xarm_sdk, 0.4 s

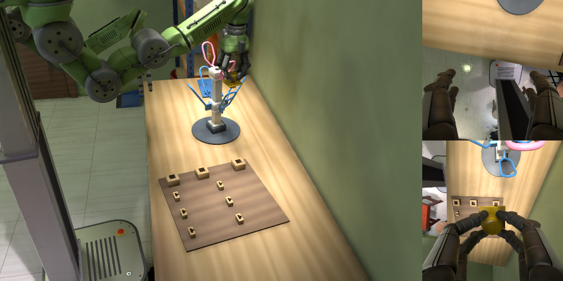R 605 -133 1178, -2 -1 -100, 100 8 -2, 12, tips 19 -14 145, 18 13 145, -18 13 145, -18 -14 145. L 341 187 1045, 0 0 -100, 0 -100 0, 126, tips 18 74 147, 18 -74 147, -18 -74 147, -18 74 147. Base. Camera 143 -1196 1737, 28 76 -59, 94 -33 1
right.set_servo_cartesian([604.6, -133.0, 1178.3, -178.9, 0.2, 94.6])
right.set_gripper_position(78)
right.move_thumb(18.9, -14.2, 145.2)
right.move_index(18.4, 13.3, 145.1)
right.move_middle(-18.4, 13.1, 145.2)
right.move_ring(-18.4, -14.0, 145.3)
left.set_servo_cartesian([340.8, 186.9, 1045.4, -179.9, 0.0, 0.0])
left.set_gripper_position(850)
left.move_thumb(18.4, 74.0, 146.6)
left.move_index(18.4, -74.1, 146.5)
left.move_middle(-18.4, -74.1, 146.5)
left.move_ring(-18.4, 74.1, 146.5)
base.move(0.0, 0.0, 0.0)

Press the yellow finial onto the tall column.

right.set_servo_cartesian([638.7, -60.7, 1235.2, -179.3, 0.4, 95.6])
right.set_gripper_position(0)
right.move_thumb(18.5, -6.3, 141.9)
right.move_index(18.4, 2.3, 140.3)
right.move_middle(-18.4, 2.2, 141.0)
right.move_ring(-18.4, -2.8, 141.1)
left.set_servo_cartesian([340.8, 187.5, 1045.3, -180.0, 0.0, 0.0])
base.move(0.0, -0.1, 0.0)
